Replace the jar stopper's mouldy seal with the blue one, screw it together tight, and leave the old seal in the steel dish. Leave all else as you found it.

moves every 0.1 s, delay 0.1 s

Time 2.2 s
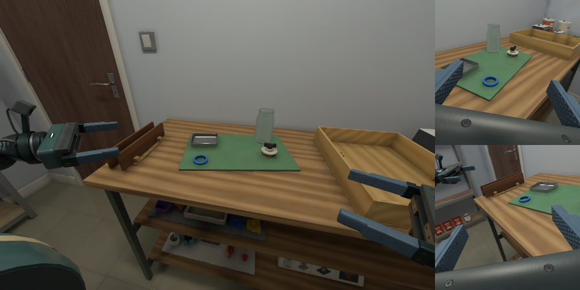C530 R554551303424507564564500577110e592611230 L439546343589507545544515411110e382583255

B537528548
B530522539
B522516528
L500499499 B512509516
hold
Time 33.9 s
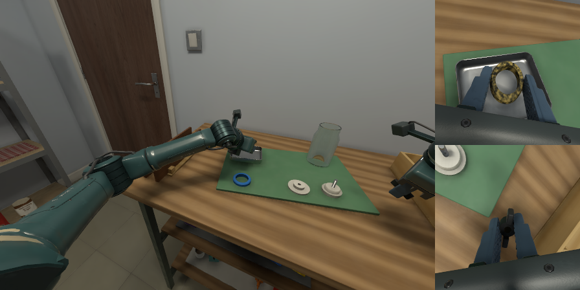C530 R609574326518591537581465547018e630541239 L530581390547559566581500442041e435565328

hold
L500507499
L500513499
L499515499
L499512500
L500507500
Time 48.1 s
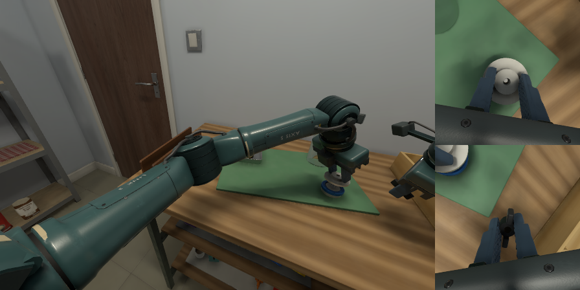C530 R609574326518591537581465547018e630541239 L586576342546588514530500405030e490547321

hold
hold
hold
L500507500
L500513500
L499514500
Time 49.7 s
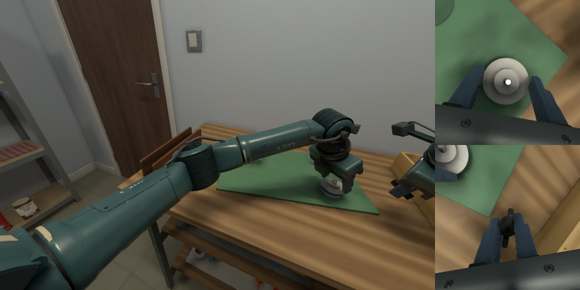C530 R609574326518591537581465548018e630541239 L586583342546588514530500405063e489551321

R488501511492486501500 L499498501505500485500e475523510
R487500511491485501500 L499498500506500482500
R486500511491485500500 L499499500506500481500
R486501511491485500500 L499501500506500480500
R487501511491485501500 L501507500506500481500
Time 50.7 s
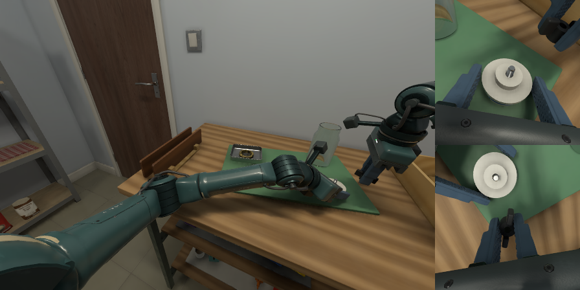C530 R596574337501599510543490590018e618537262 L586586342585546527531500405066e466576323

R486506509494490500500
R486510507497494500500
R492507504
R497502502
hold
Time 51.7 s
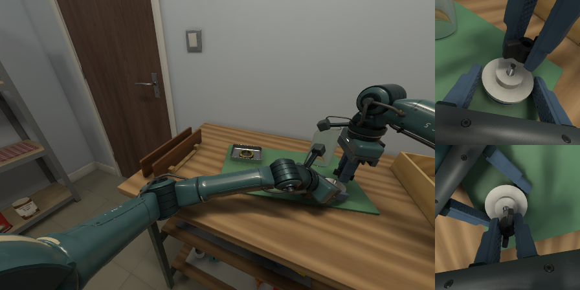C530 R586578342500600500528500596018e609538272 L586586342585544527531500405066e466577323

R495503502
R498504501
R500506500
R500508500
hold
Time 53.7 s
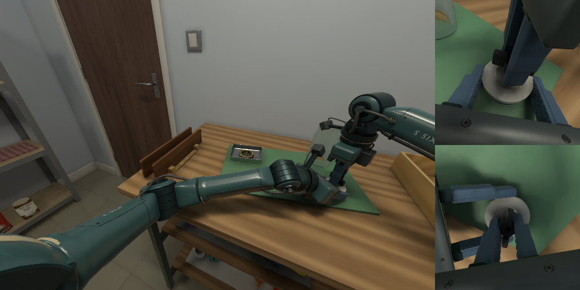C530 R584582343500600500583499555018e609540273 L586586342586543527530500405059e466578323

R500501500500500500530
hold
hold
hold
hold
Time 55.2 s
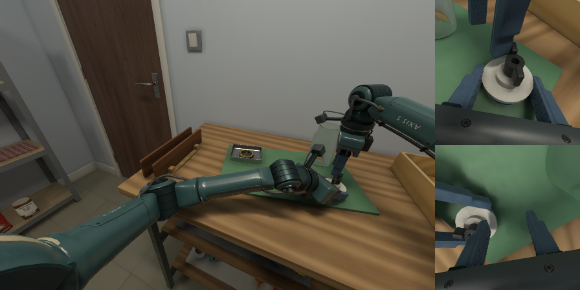C530 R591579353500600500553500585048e599537280 L587586342586543527530500405059e466577323

R502501480500481500500
R490501479500483500500
R481501484499489500500
R476500493
R475500503
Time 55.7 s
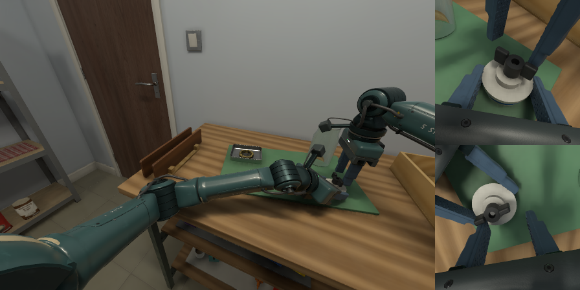C530 R588580344500600500528500596048e608538273 L586586342586543527530500405059e466578323

R478500511
R485501519
R495501524
R508500522
R518500516
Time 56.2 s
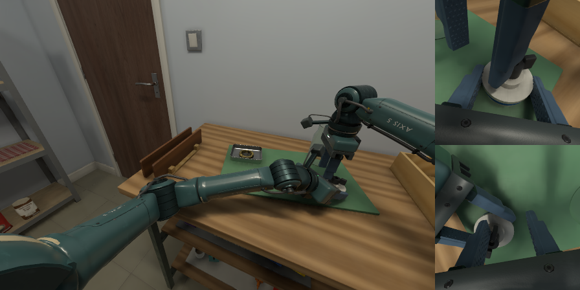C530 R581580352500600499528501596048e599537280 L586586342586544527530500405059e466578323

R524500506
R524500498
R522500488
R515500481
R504500477
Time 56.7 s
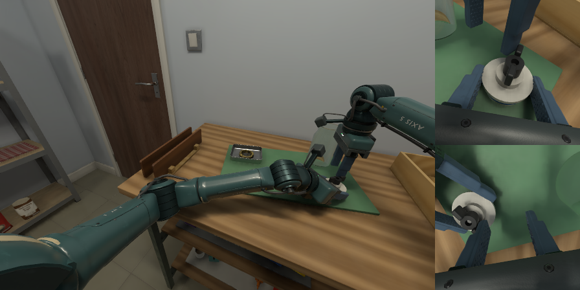C530 R592579350500600500528500596048e603537277 L587586342586543527530500405059e466578323

R492500478500500500500
R482501485
R476501494
R475501504
R478500512
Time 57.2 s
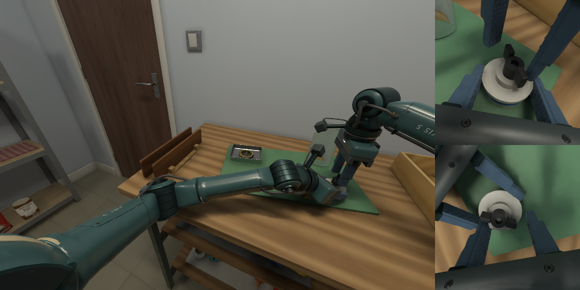C530 R584580345500600500528500596048e607538274 L586586342586543527530500405059e466578323

R488500520
R498500525
R510500521
R519500514
R525500505
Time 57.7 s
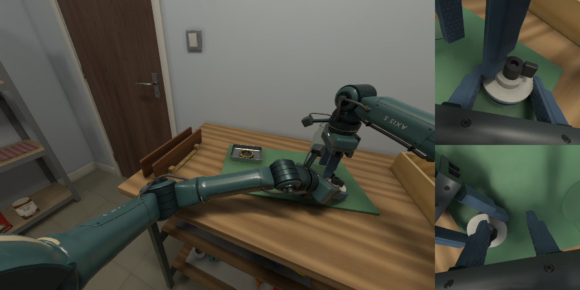C530 R585579354500600500528500596048e596537281 L586586342586543528530500405059e466577323

R524500496
R521500487
R514501480
R501501478
R489500479
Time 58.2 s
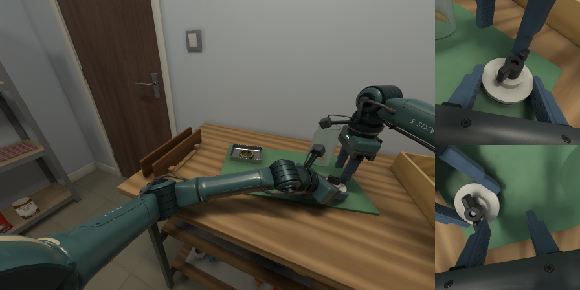C530 R593579349500600500528500596048e604537277 L587586342586543527530500405059e466578323

R480500486
R476501495
R476501506
R481501511
R496502501
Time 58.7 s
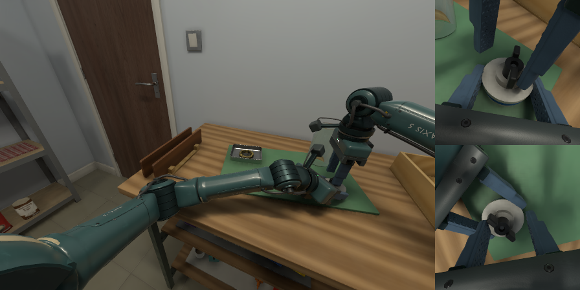C530 R582580346500600500528500596048e606538275 L586586342586543527530500405059e466578323

R510503488
R512503488
hold
R500500500
hold
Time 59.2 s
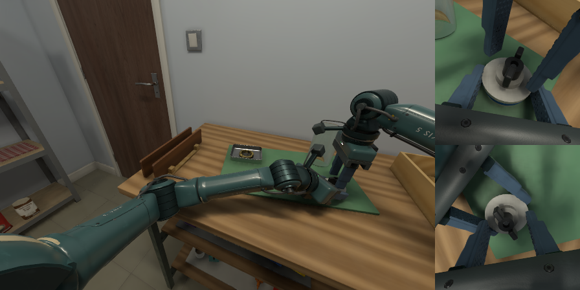C530 R585580343500600500528500596048e609539273 L586586342586543527530500405059e466578323

R500500500500500500461
hold
hold
hold
hold
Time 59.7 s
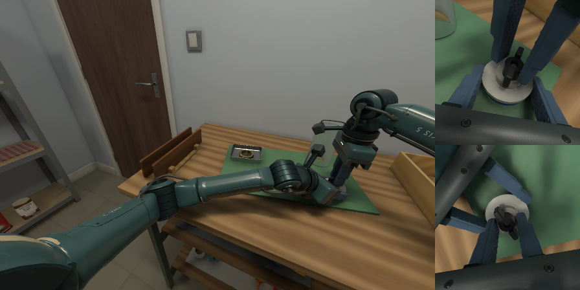C530 R584580343500600500528500596021e609539273 L586586342586543527530500405059e466578323

hold
R501500501500503500500
R501500501500517500500
R501500501500532500500
R501500500500539500500
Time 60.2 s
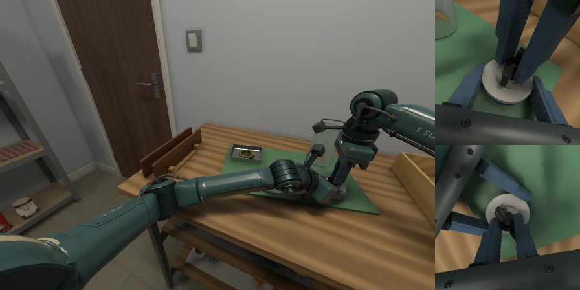C530 R585580343500600500550500587018e609539273 L586586342586544527530500405059e466577323

R501500500500541500500
R501500500500541500500 L500504500500500500500
R500500500500540500500
R500500500500541501500
R500500500500541501500
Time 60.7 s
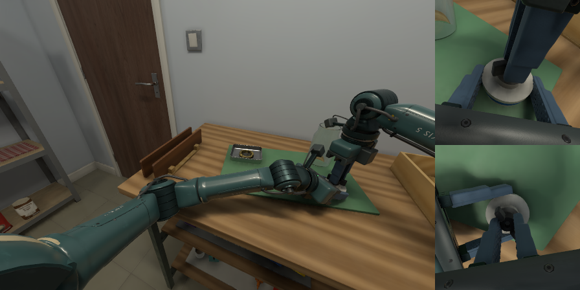C530 R585580342501600500593499536018e609539272 L587586342586543527530500405059e466578323

R500500500500540501500
R500500500499540500500
R500500500499541500500
R500500500500541500500
R500500500500541501500
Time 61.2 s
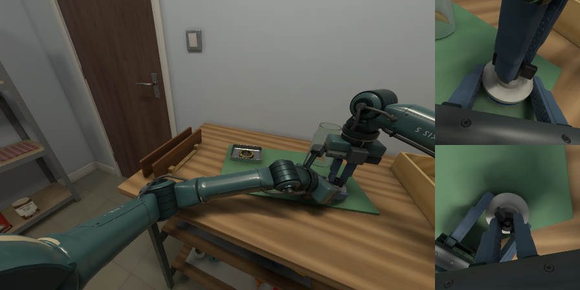C530 R585580342500600500593499462018e608539273 L587586342586543527530500405059e466578323

R500500500500541501500
R500500500500541500500
R500500500500541500500
R500500500500542501500
R500500500500542501500
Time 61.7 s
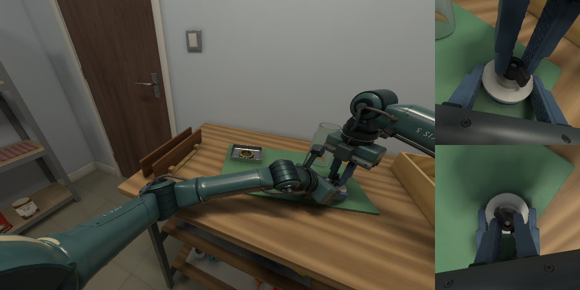C530 R585580342500600500535500406018e609540272 L587587342586543526529500404059e465578323

R500500500500541500500
R499500500500540501500
R498500501500533501500
R499500501499524501500
R498500501499516501500e499496500
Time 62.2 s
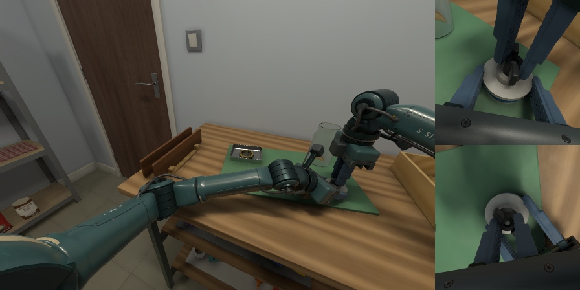C530 R585580342501600500480500402018e609540272 L586587341587543525528499404057e465577323

R499500500500512501500
R499500500500509501500
R499500500500509501500
R498500500499509501500
R498500500499509501500
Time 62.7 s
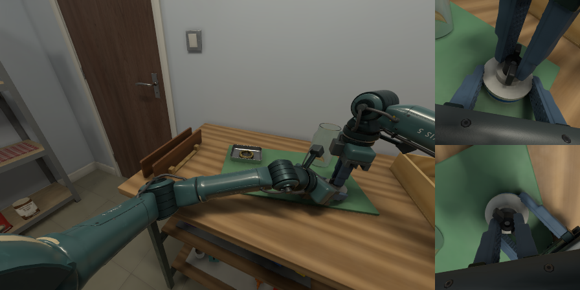C530 R585581342500600500465500406019e609539272 L586587341587543525527500404057e465577323

R498500500500509501500
R499500500500509501500
R499500501500509501500
R499500501499509501500
R499500500499509501500
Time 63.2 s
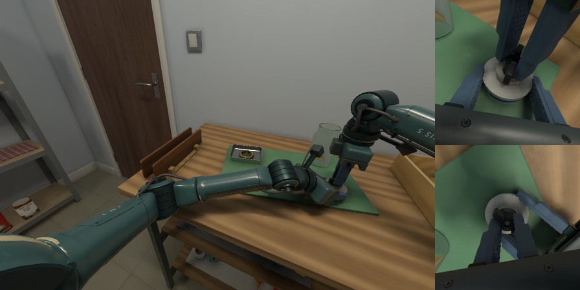C530 R585581342500600500455500411019e609539272 L586587341587543525527500404057e465577323

R499500500500509501500
R499500500500509501500
R498500501500509501500
R498500501500509501500
R499500500500509501500
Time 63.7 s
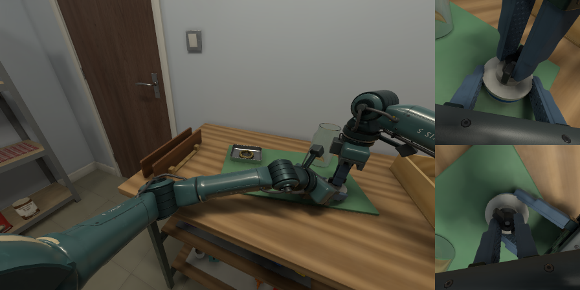C530 R585581342500600500445500416019e609539272 L586587341587543524527500404057e465577323

R499500500500510501500
R499500500499510501500
R499500501499509501500
R499500501500509501500
R499500500500510501500
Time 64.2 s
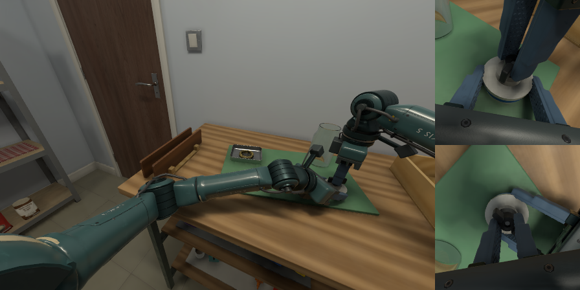C530 R585581342500600500438500422019e609539272 L586587341587543524527500404057e465577323

R499500500500510501500
R499500500500510501500
R500500500500498500500 L500500500500500500500
hold
hold
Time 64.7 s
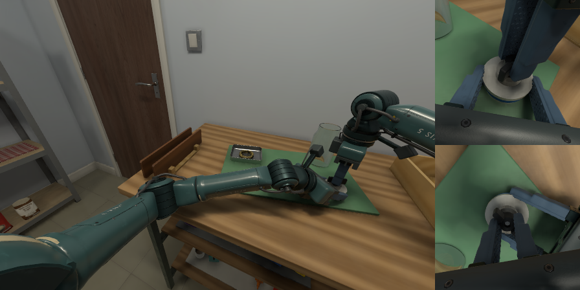C530 R585581342500600500434500425018e609539272 L586587341587543524527500404057e465577323

hold
hold
R500499500500501500522 L500499500500500500510
L500499500500500500509
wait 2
R500500500
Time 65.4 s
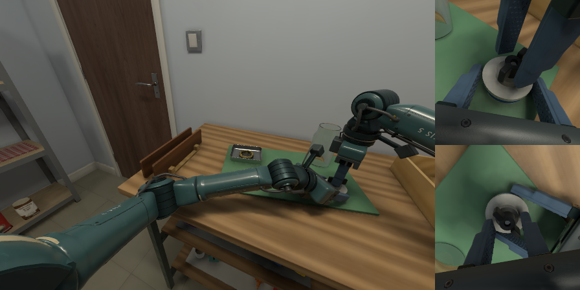C530 R585580342500600500434500425040e609539272 L586587341587543524527500404066e465577323

R500498500 L499499500
R500487500500499500500 L491495497
R500475499501498499500 L482491495
R498468494507493497500 L474487493500500501500
R497468488512487495500 L471483491499500503500
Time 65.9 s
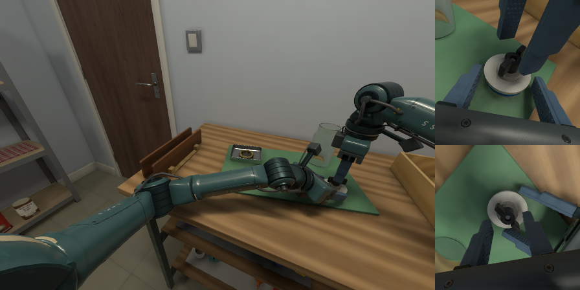C530 R585575342501600501435501424040e609536272 L582585340587543524527500404066e461577324

R498473485515484493500 L471477490498500507500
R497478486516483493500 L473475491497500510500
R497482487514485494500 L478478493497500510500
R497486489511488496500 L483483495497500508500
R498492495506493498500 L491491497
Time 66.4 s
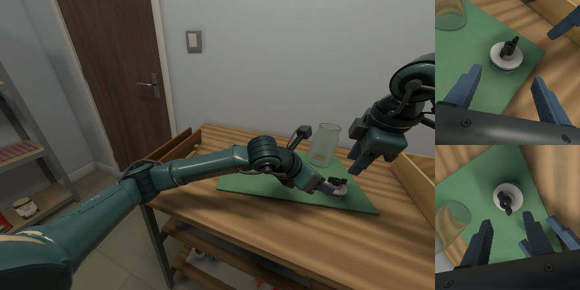C530 R584561335508596528459529413040e619532260 L568574335581555523527500404066e453569328

hold
hold
R500501500
hold
hold
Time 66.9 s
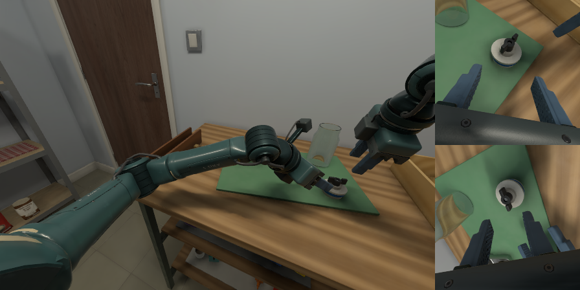C530 R583559334508594534465534413040e620532258 L565571334579558522527499404066e452566329

hold
hold
hold
hold
hold
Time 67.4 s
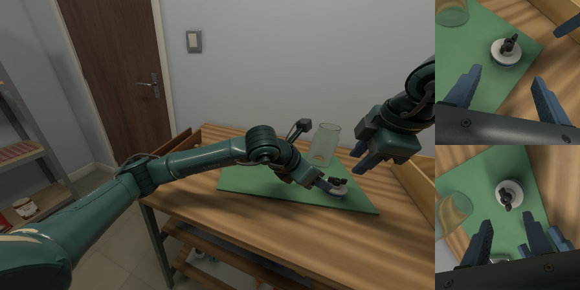C530 R583559334508594534465534413040e620532258 L565572335579558522527499404066e452566329

done
